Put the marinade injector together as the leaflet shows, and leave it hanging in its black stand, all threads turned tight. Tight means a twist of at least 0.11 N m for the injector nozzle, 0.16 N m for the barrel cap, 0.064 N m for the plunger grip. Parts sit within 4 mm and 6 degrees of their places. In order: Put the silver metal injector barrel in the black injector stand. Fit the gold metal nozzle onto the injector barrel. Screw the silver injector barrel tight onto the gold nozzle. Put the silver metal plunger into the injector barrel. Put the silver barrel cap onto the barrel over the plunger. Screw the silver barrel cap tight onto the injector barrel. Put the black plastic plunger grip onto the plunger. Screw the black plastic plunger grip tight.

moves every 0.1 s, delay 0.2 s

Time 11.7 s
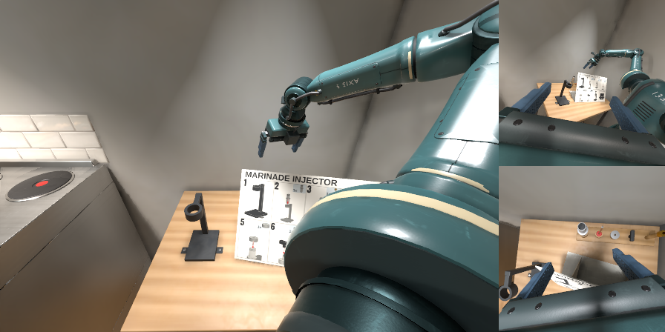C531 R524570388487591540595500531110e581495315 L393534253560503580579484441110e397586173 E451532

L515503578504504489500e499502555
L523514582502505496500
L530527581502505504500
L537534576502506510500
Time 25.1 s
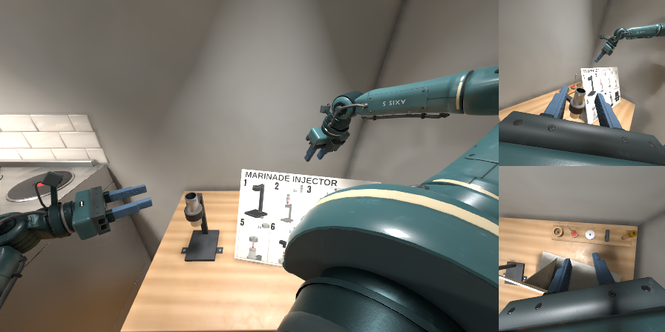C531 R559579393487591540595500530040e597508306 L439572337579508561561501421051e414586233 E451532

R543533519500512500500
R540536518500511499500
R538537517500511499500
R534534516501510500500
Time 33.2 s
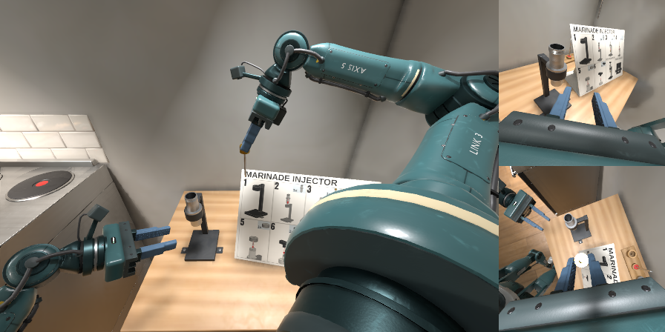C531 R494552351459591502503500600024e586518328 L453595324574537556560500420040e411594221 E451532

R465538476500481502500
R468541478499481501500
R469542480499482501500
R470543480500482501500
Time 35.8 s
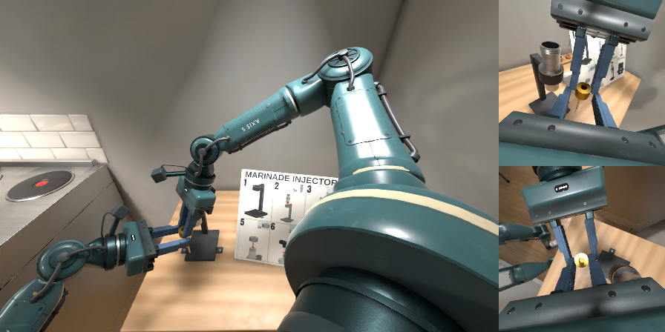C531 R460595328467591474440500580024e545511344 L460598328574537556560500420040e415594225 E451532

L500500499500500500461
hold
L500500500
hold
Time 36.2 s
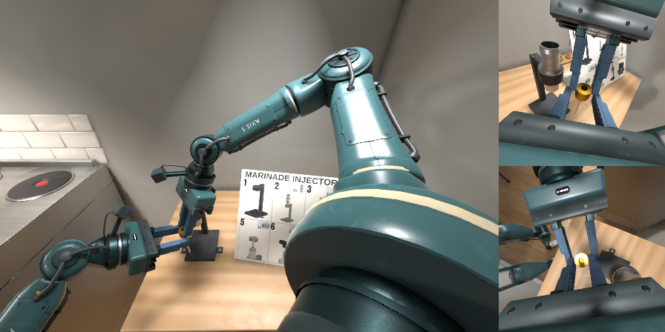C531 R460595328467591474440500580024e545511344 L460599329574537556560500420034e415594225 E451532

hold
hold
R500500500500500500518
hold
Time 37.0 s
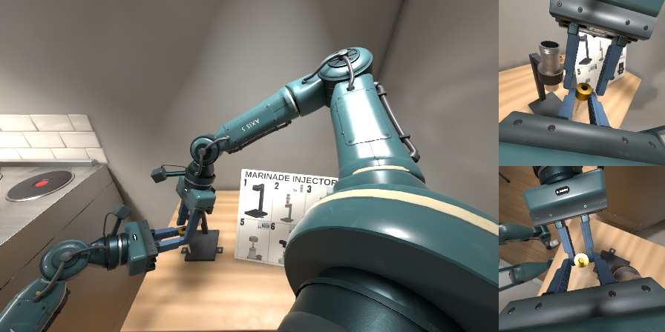C531 R460595328467591474440500580042e545511344 L460599329574538556560500420024e415594225 E451532

R504485504502490499504 L500515504
R508471508505478498500 L500531508
R507469510508464497500 L500540512
R505474510509452495500 L500542515
R502479511510447495500 L500537518
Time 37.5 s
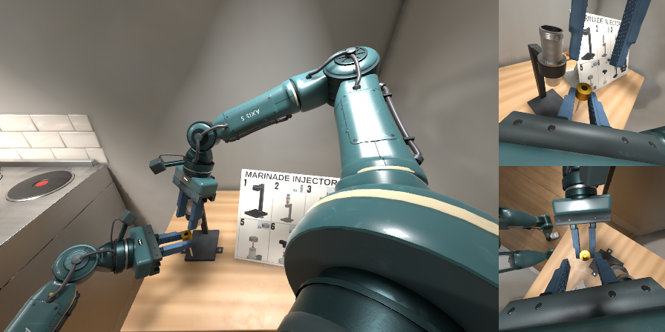C531 R462587330474593473424498565046e547510344 L460607331574537556560500420024e417596226 E451532

R501482514511447496500 L499529520
R500489519511448499500 L499516522
R497496523511448502500 L499506524
R496502524510450504500 L500500524
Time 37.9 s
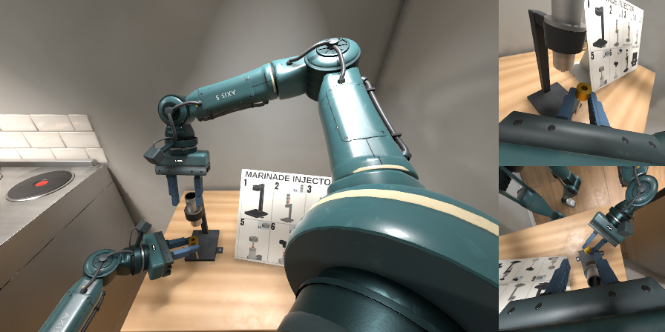C531 R463578337502598481401499483046e535507343 L460622340574537556560500420024e427595235 E451532

R495505523508454505500 L500500522
R495505519506461505500 L499500517
R496504515505470505500e504508504 L500500511
R497502510504479504500e504508504 L500500505
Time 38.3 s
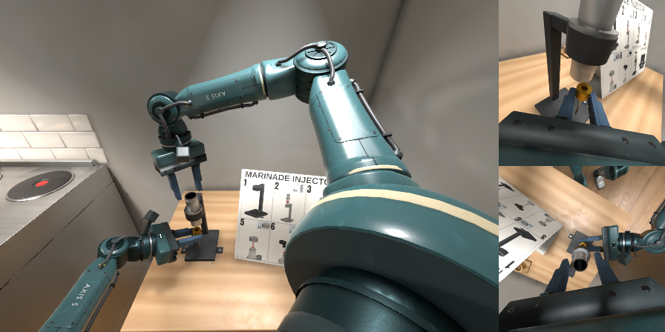C531 R461579346504600495430499429046e532508344 L460622349574537556560500420024e431588244 E451532

R498501506502487502500 L500499502
R499501503501494501500
hold
hold
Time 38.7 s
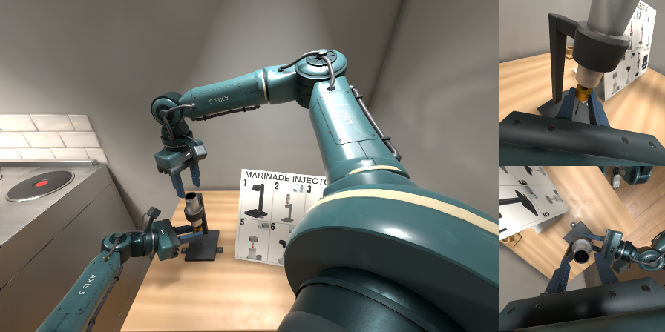C531 R460580350500600500452500412046e533511345 L460622351574538556560500420024e434584248 E451532

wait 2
L499497499
L499494499
L499493500
L501493500
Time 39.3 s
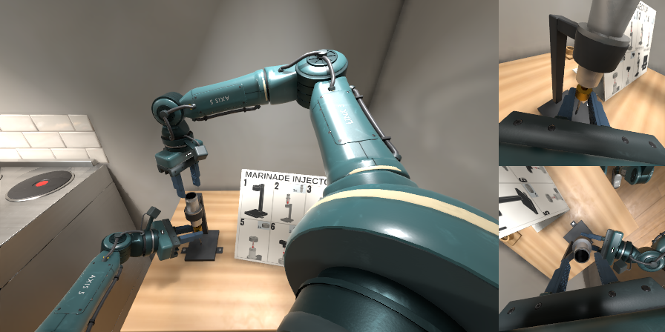C531 R460580350500600500452500412046e534511345 L460622351574538556561500420024e433584248 E451532

L500492500
L500492500
hold
hold
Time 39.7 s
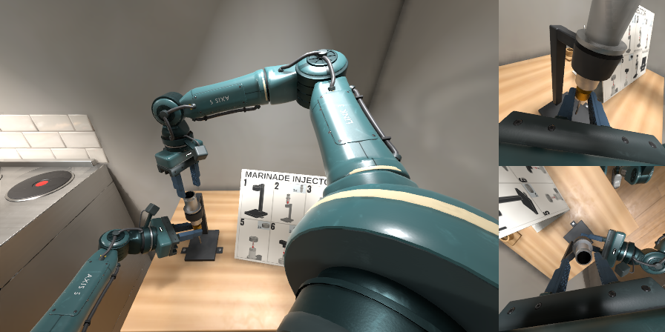C531 R460580350500600500452500412046e534511345 L459619351574538556561500420024e432585247 E451532

L500499500
hold
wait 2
L500504500
L500508500
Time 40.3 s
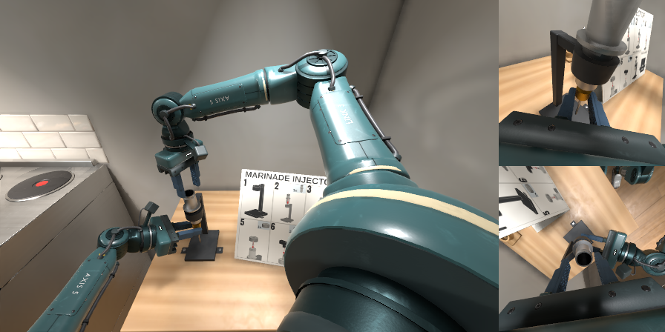C531 R460580350500600500452500412046e534511345 L460618351574538556561500420024e431585247 E451532

L500509499
L500508499
L500505500
hold
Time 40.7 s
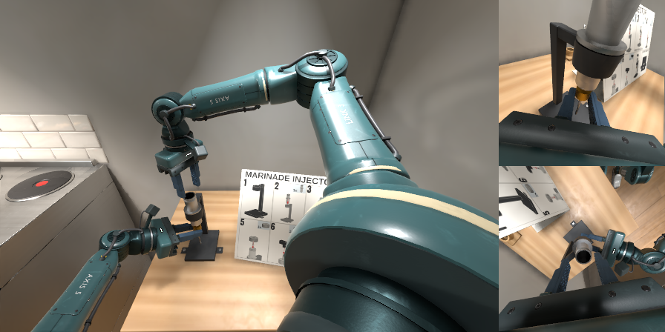C531 R460580350500600500452500412046e534511345 L460621351574538556560500420024e433585247 E451532

hold
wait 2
L499498500
L499495500
L499493500
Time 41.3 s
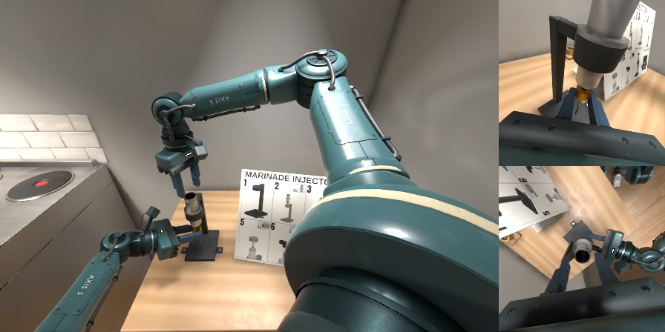C531 R460580350500600500452500412046e534511345 L460622351574538556560500420024e433584248 E451532

L500493500
L500493500
L500494500
L500495500
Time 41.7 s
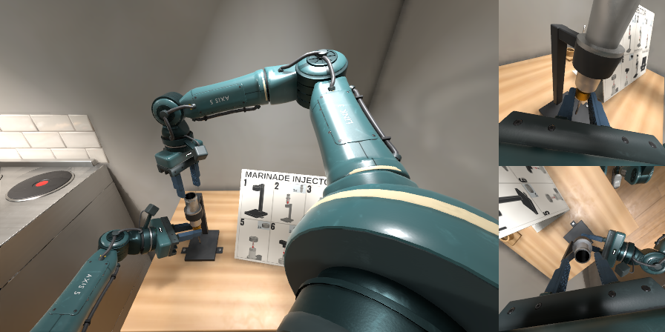C531 R460580350500600500452500412046e534511345 L459619351574538556561500420024e432585247 E451532

hold
hold
hold
hold
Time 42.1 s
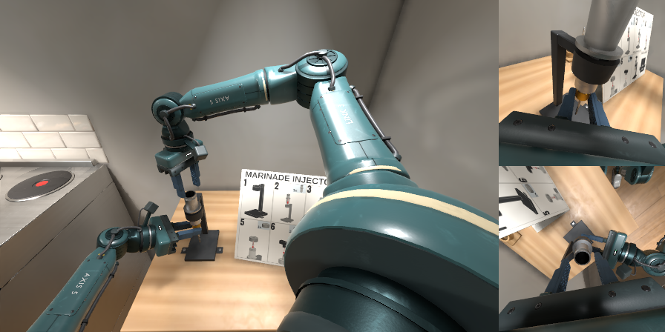C531 R460580350500600500452500412046e534511345 L459618351574538556561500420024e431585247 E451532

R499510501
R497520502
R498523502
R499520500
R500515499
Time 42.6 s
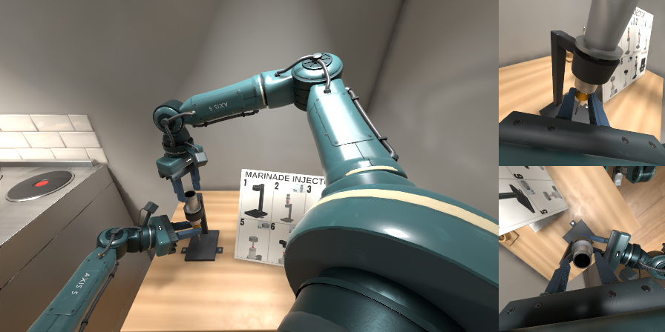C531 R459585350500600500452500412046e532512346 L459618351574538556561500420024e431585247 E451532

R501510500
R500504500
R500501500
hold
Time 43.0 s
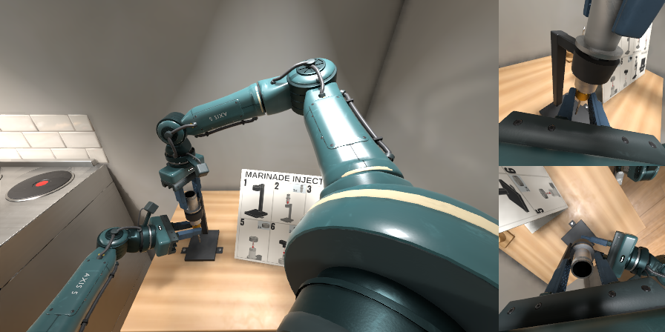C531 R459591350500600500452500412046e531515347 L459618351574538556561500420024e431585247 E451532

R500500500500500500460
R500500500500500500460
R500500500500500500460
R500500500500500500465
hold
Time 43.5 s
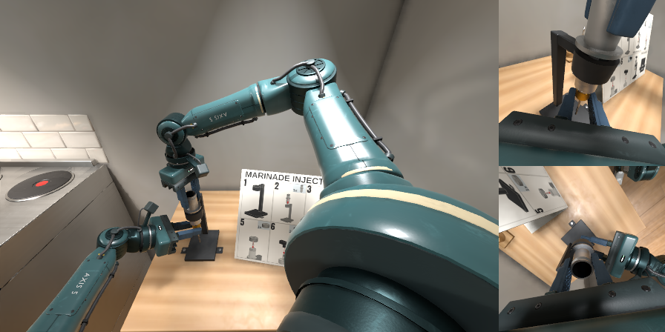C531 R459591350500600500452500412034e531515347 L459618351574538556561500420024e431585247 E451532

hold
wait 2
R500500500501523499500
R500500500501547499500
R500499500501555500500e498493497
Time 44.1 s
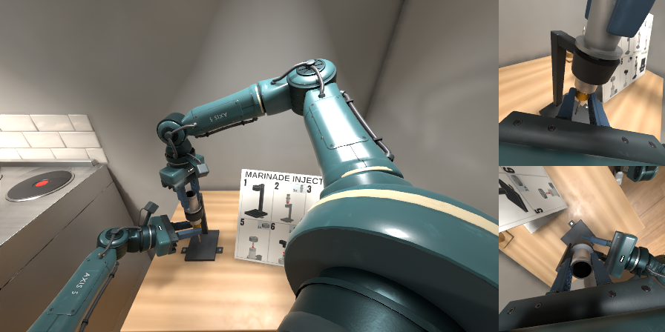C531 R459591350500600500449500414034e531515347 L459618351574538556561500420024e431585247 E451532

R501500500501556500500
R500500500501556500500
R500500500501556500500
R500500500501556500500
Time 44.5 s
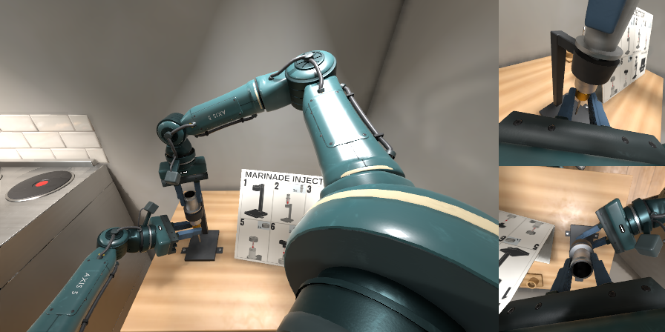C531 R459591350500600500402500479034e530512345 L459618351574538556560500420024e431585247 E451532

R500500501501556500500e496491495
R500499501501556500500e496494496
R500500501501557500500e499498499
R499500500501556500500e499499500
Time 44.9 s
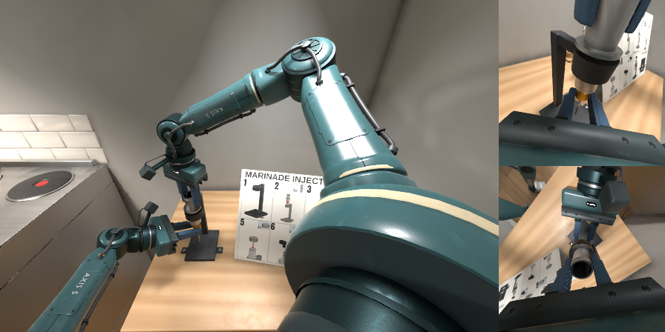C531 R459591350500600500418500558034e528507343 L459618351574538556561500420024e431585247 E451532

R499500501501556500500e500501501
R499500501501557500500e499500499
R499500501501557500500e500501500
R499500501502556500500
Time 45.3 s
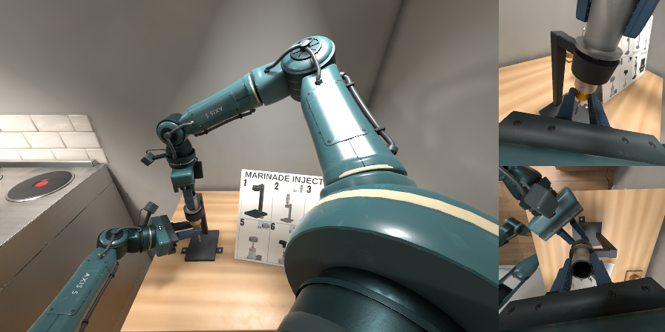C531 R459591350500600499499501600034e528507343 L459618351574538556561500420024e431585247 E451532

R499500501502556500500e500500500 L499500500
R499500501502556500500
R499500502501556500500e501502501
R499499502501556500500e500501501
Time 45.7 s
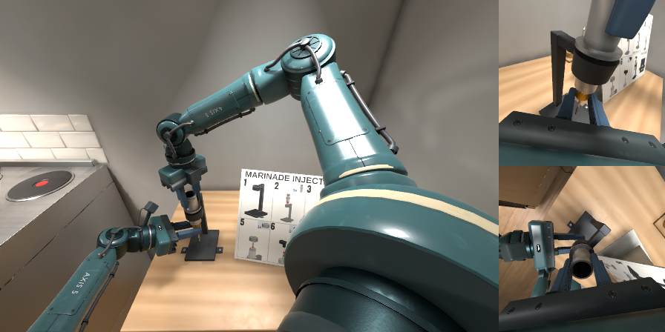C531 R459591350500600500566500575034e528506343 L459618351574538556560500420024e431585247 E451532

R499500502502557499500e500502501
R499500502502557499500
R500500502501556500500e500501501
R500499502501556500500e500500501
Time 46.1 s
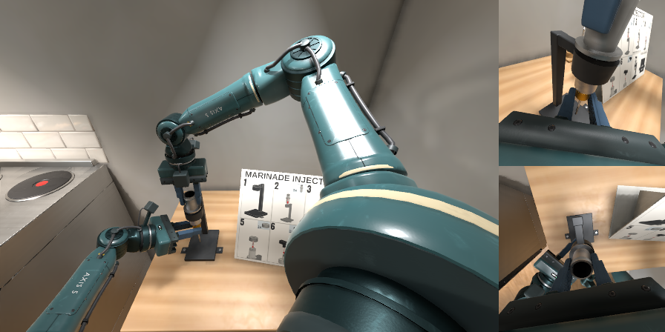C531 R459591350500600500600500490034e527506342 L459618351574538556560500420024e431585247 E451532

R500500502501556499500e499500500
R500500501501556499500e498499499
R500500501501552499510
R500499501501533499500
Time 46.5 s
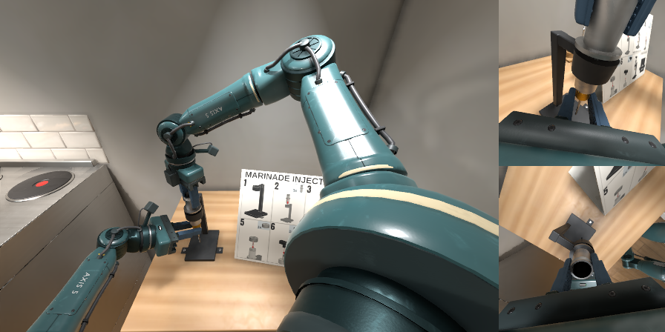C531 R459592350500600500560500420034e528506343 L459618351574538556560500420024e431585247 E451532

R500499500501513500500
hold
R501501500500496500500
R500501500500477500500e503508505
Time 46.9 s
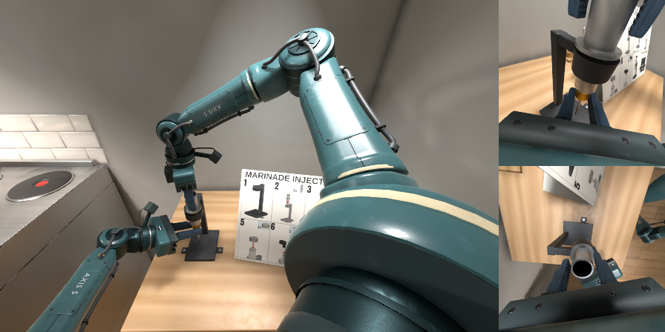C531 R459591350500600501533501406044e526504341 L459618351574538556560500420024e431585247 E451532

R500500500499458500500
R500500500499449500500
R500500500500448500500e504510505
R500500499500447500500
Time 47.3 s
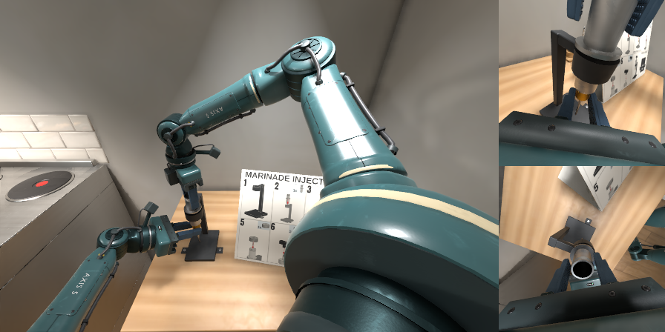C531 R459592350500600500575500434044e528508343 L459618351574538556560500420024e431585247 E451532

R500500499500447500500
R500500500500447500500e504510505
R500500500500448500500
R500500500499448500500
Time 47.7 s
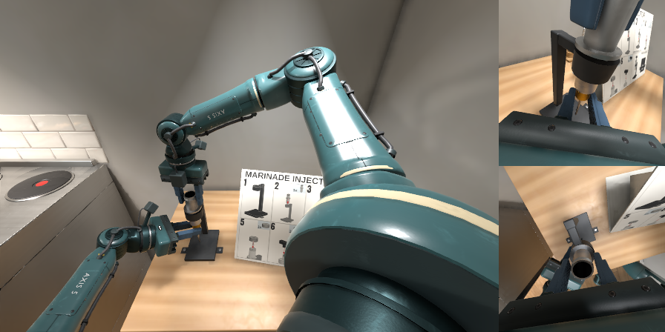C531 R459591350500600500600500497044e529510345 L459618351574538556560500420024e431585247 E451532

R500500500499447500500e503509504
R500500500500447500500
R500500500500448500500
R500500500499448500500e499498499
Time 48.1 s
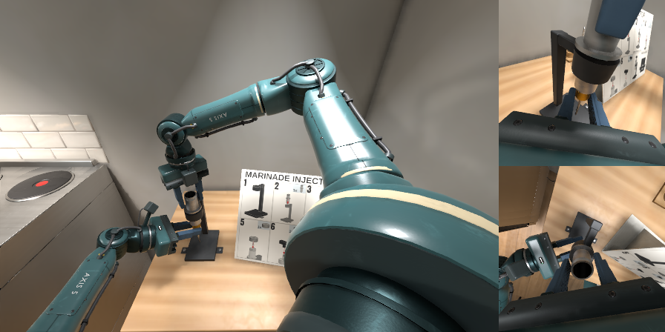C531 R459592350500600500566500575044e531515347 L459618351574538556560500420024e431585247 E451532

R500500500499447500500
R499499500500447500500
R500500499500447500500
R500500500499448500500e501500500
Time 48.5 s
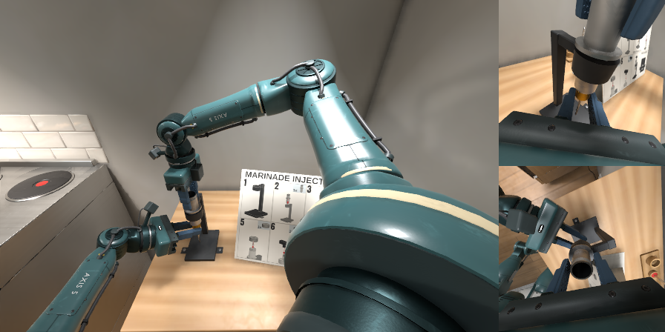C531 R459591350500600500493500600044e531515347 L459618351574538556560500420024e431585247 E451532

R500500500499448500500
R500500500499447500500
R500500500499447500500e500498499
R500500500500448500500
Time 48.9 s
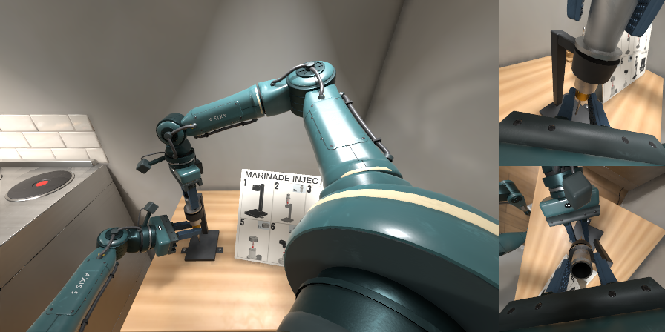C531 R459591350500600500432500573044e531516347 L459618351574538556560500420024e431585247 E451532

R500499500500447500500
R500500500499447500500e500499500
R500500500499451500500
R500500500500469500500
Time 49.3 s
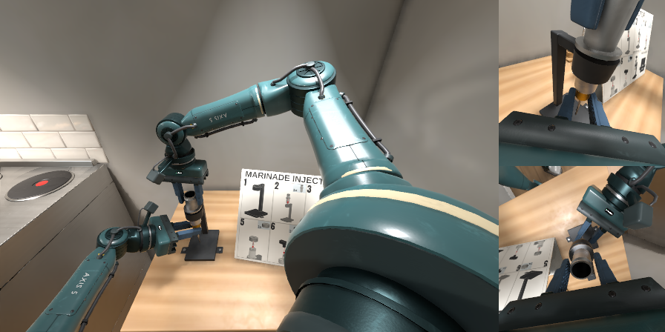C531 R459591350500600500400500503044e531516347 L459618351574538556560500420024e431585247 E451532

R500501500500489500500
hold
R500500500500500500460
R500499500500500500460
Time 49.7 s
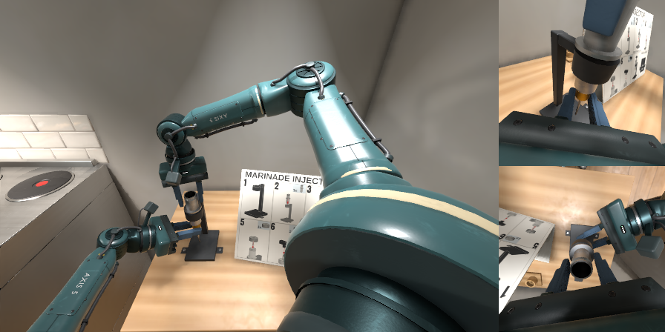C531 R459592350500600500406500466044e531516347 L459618351574538556560500420024e431585247 E451532

R500499500500500500462
hold
R500500500500504500500
R500500500500522500500
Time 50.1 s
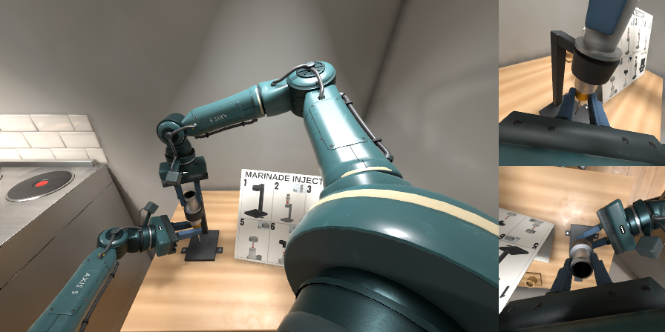C531 R459591350500600500406500466034e531516347 L459618351574538556560500420024e431585247 E451532

R500500500501542500500
R500500500501551499500
R500500500500552499500
R500500501501552500500e497493497
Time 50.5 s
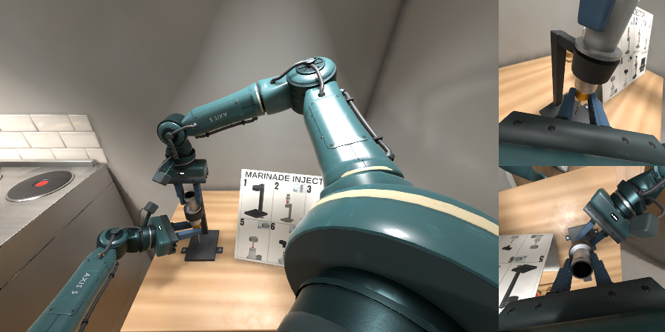C531 R459592350500600500401500517034e530513346 L459618351574538556560500420024e431585247 E451532

R500500500501553500500
R499500500501553500500
R499500500501552500500
R499500501501552500500e496492495
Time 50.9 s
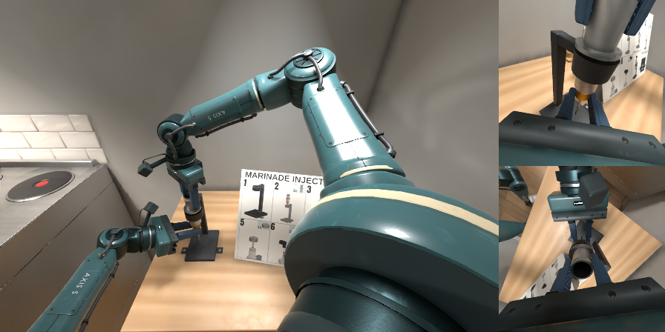C531 R459592350500600500435500576034e529511345 L459618351574538556560500420024e431585247 E451532

R499500501501553500500
R499500501501553500500e499499499
R499499501502553500500
R499500502502553500500e501501501
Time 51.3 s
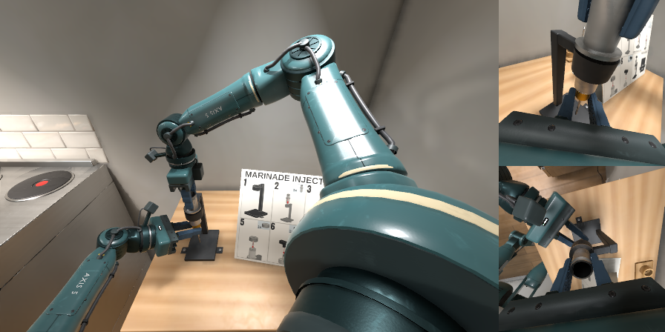C531 R459592350500600499507501600034e527506343 L459618351574538556560500420024e431585247 E451532

R499500501502553500500
R499500502501553500500e500500500
R499500502501552500500e500502501
R499500502501552499500e500502501
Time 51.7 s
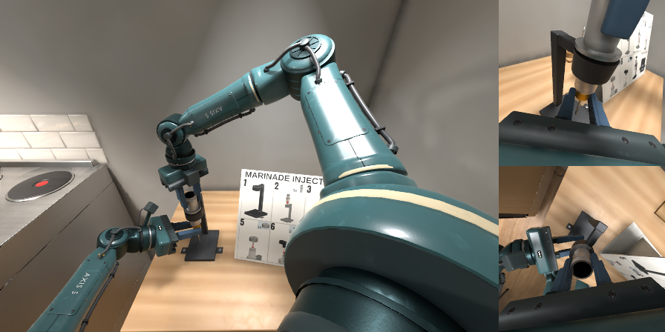C531 R459592350500600500576500565034e527506342 L459618351574538556560500420024e431585247 E451532

R500500502502553499500e500500500
R500500501502553500500e499498499
R500500501501552500500e500500500
R500500501501552499500e498498499
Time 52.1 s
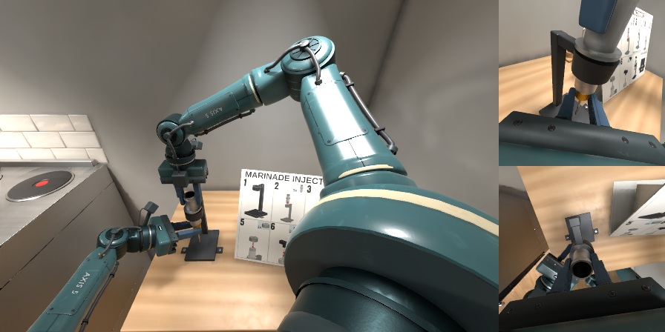C531 R459592350500600500600500493034e528507343 L459618351574538556560500420024e431585247 E451532

R500500501501553499500e499501500
R500500501501553499500e499499499
R500500501501549500510
R500500501501531500500
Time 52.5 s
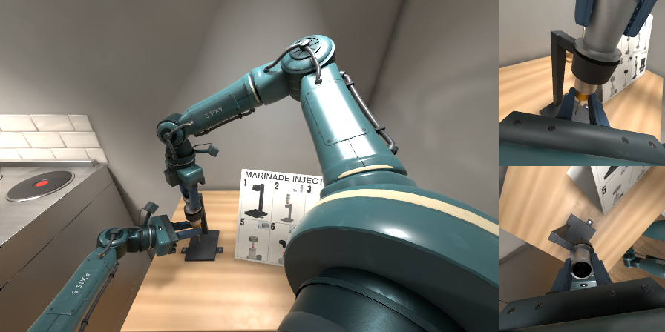C531 R459592350500600500558500419034e527506343 L459618351574538556560500420024e431585247 E451532

hold
hold
hold
R500500500500500500500
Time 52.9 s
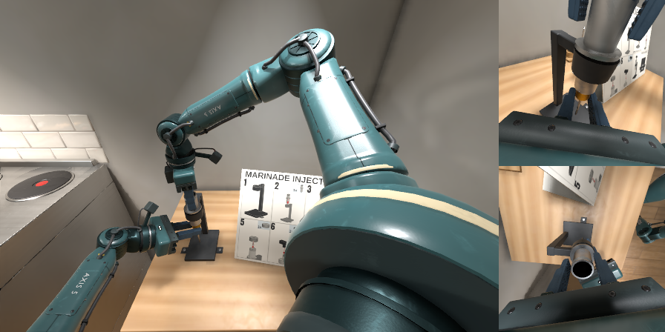C531 R459592350500600500534500406044e527505341 L459618351574538556560500420024e431585247 E451532

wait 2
R500500500500478500500
R500500500500456500500e505511507
R500500500499448500500
R500500500499448500500
R500500500500447500500e504510505
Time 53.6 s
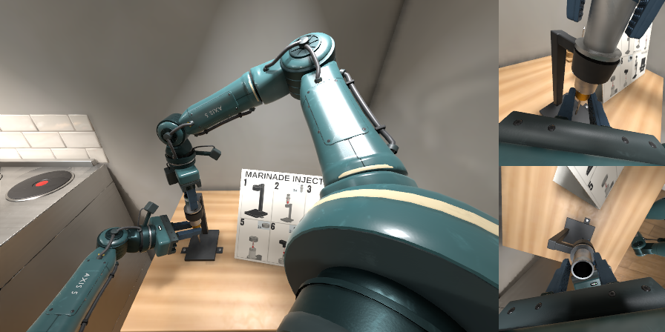C531 R459592350500600500569500427044e528508344 L459618351574538556560500420024e431585247 E451532

R500500499500447500500
R500500500500448500500
R500500500500448500500e503509504
R500500500500447500500
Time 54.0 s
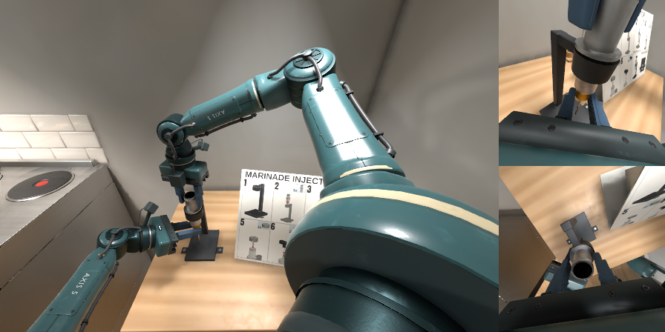C531 R459592350500600500599500487044e529511345 L459618351574538556560500420024e431585247 E451532

R500500500499447500500
R500500500499447500500e503509504
R500500500500448500500
R500501500500448500500e500500500
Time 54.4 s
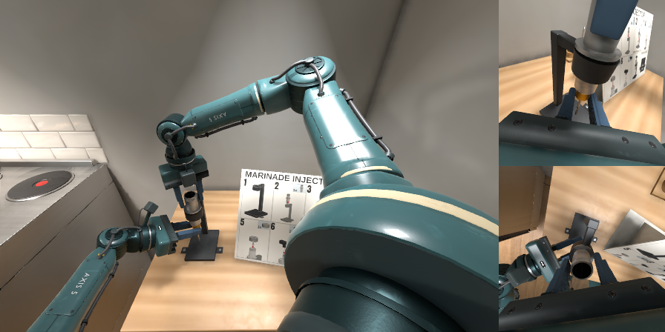C531 R459592350500600500579500561044e530514346 L459618351574538556560500420024e431585247 E451532

R500500499499447500500
R500499499499447500500
R500500500499448500500e500499500
R500500500499448500500
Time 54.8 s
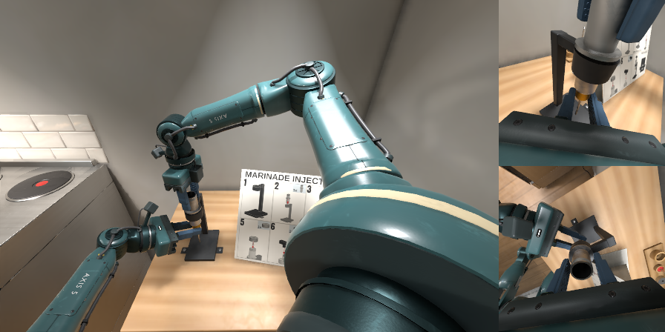C531 R459592350500600500503500600044e531516347 L459618351574538556560500420024e431585247 E451532

R499500500500447500500
R500500501500447500500
R500500500499447500500e500496498
R500500500499448500500
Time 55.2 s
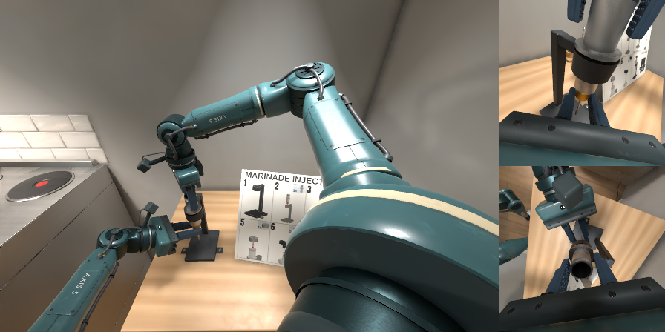C531 R459592350500600500439500579044e531516347 L459618351574538556560500420024e431585247 E451532

R500499500499448500500
R500500500499448500500e500499500
R500500500500451500500
R500500500500469500500
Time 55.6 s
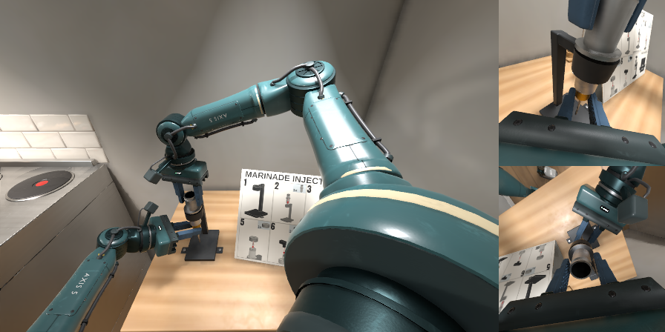C531 R459591350500600500401500513044e531516347 L459618351574538556560500420024e431585247 E451532

R500500500500488500500
R500500500
R500500500500500500460
R500500500500501500460
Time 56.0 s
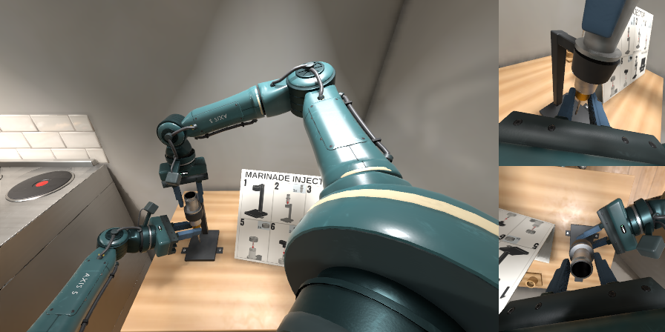C531 R459592350500600500406500466044e531516347 L459618351574538556560500420024e431585247 E451532

R500500500500501500460
hold
R500500500500504500500
R500500500500522500500
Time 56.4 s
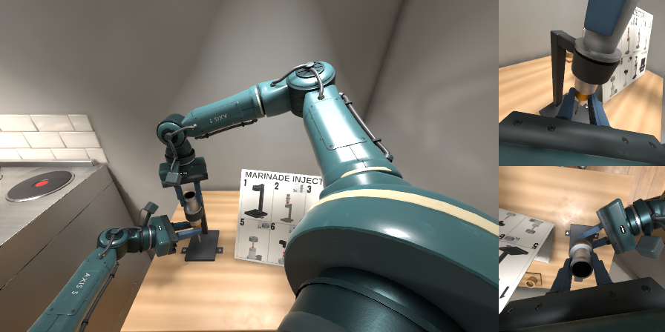C531 R459592350500600500406500466034e531516347 L459618351574538556560500420024e431585247 E451532

R500500500500541500500
R500500500501550500500
R500500500501552500500
R500500500501553500500e496493496
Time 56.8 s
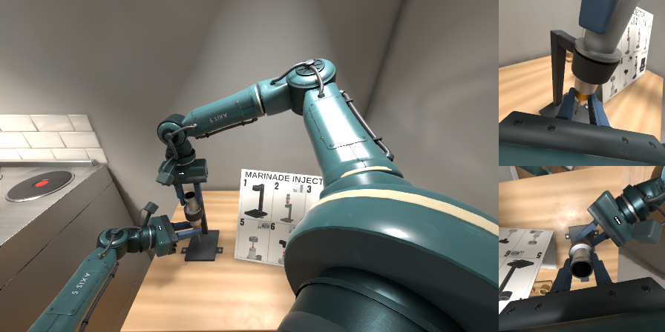C531 R459592350500600500400500507034e530513346 L459618351574538556560500420024e431585247 E451532

R499500500501553500500
R499500500501553500500
R499500501501553500500
R499500501501553500500e496492496
